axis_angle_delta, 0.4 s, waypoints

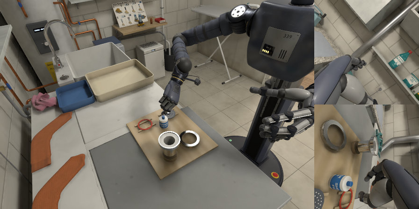R 569 -190 124, 53 -31 -79, 52 86 1, 15, tips 15 26 124, 15 69 126, 6 44 74, -10 40 66, -21 39 60. L 571 211 418, 72 -70 -2, -70 -72 -4, 96, tips 15 12 123, 21 -106 124, 4 -106 125, -13 -107 122, -28 -104 102. Base. Camera 904 351 684, -38 -67 -64, -84 54 -8

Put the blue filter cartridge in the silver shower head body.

right position: 0.1 0.0 -3.8; thumb: 0.0 0.2 0.0; index: 0.0 -0.1 0.0; middle: 0.0 0.0 0.0; ring: 0.0 0.1 -0.1; little: 0.0 0.0 0.0
left position: 0.1 0.0 0.0
base: 0.0 0.0 0.0
